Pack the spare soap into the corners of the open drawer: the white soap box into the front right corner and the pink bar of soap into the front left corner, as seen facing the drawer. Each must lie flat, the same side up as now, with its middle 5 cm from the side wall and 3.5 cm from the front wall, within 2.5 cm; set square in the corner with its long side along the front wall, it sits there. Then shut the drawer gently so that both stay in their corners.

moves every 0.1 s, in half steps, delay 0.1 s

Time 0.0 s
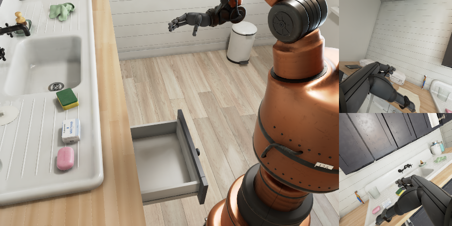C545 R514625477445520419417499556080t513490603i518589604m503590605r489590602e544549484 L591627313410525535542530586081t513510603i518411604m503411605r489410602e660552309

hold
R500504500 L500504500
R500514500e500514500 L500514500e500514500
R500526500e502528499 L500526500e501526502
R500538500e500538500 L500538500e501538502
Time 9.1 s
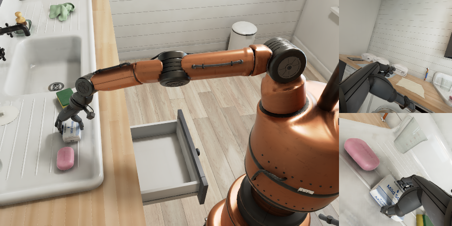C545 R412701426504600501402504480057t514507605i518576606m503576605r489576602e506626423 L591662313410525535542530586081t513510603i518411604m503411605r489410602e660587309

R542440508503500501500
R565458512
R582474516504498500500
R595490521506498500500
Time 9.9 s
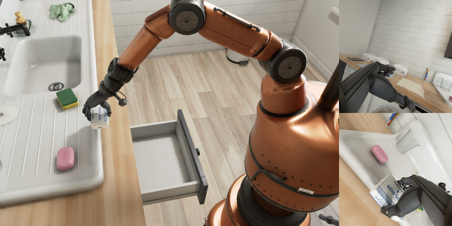C545 R441690433502600506402503479056t513507604i518576606m503576605r489575602e515585434 L591662313410525535542530586081t513510603i518411604m503411605r489410602e660587309

R546504507e511480478
R547502509502500499500e508482466
R565502516504500500500
R592506523505498502500
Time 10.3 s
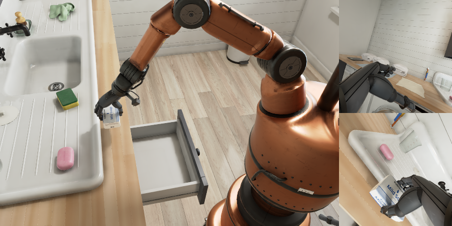C545 R451691434503600508403504478056t513507604i518576606m503576605r489575602e517581427 L591662313410525535542530586081t513510603i518411604m503411605r489410602e660587309

R603514525 L502500499
R606522526503500501500e504502457
R601534525t498517498r501496500e492526449
R596544523497500499500e480548452
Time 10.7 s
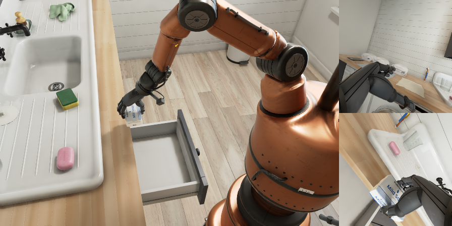C545 R474695440501599511403503477056t513507604i518576606m503576605r489575602e518581416 L592662313410525535542530586081t513510603i518411604m503411605r489410602e660587309

R592554523494500496500e471570466
R585562521492500497500
R572562518490500497500
R560556514490502497500
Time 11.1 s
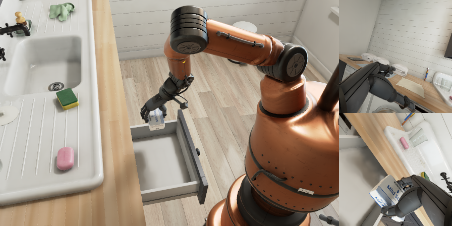C545 R493708444503600506403504477057t512506604i518576606m503576605r490575602e511598413 L591662313410525535542530586081t513510603i518411604m503411605r489410602e660587309

R543544510492502497500
R531532507495500498500
R517516504
hold
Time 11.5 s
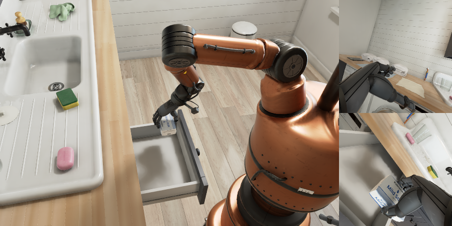C545 R502716446504600501403504477057t512506604i518576606m503576605r490575602e508606416 L591662313410525535542530586081t513510603i518411604m503411605r489410602e660587309

hold
R503526501
R507556501
R508574503
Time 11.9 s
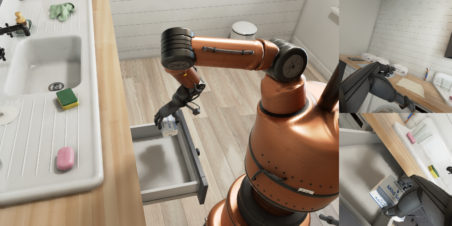C545 R503721446504600501403504477057t512506604i518576606m503576605r490575602e507614416 L592662313410525535542530586081t513510603i518411604m503411605r489410602e660587309

R507580506e495580513 Le502500499
R507574506e498572516
R508564508
R505552507t500518499m501493500
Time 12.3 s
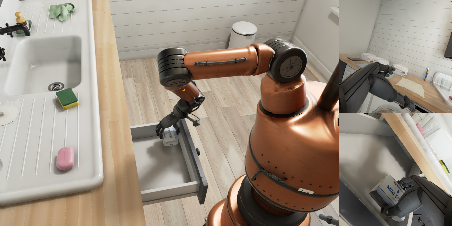C545 R504738448504600501403504477057t512506604i518576606m503576605r490575602e506630419 L591662313410525535542530586081t513510603i518411604m503411605r489410602e661587309

R504540505
R502528504
R503520503
hold
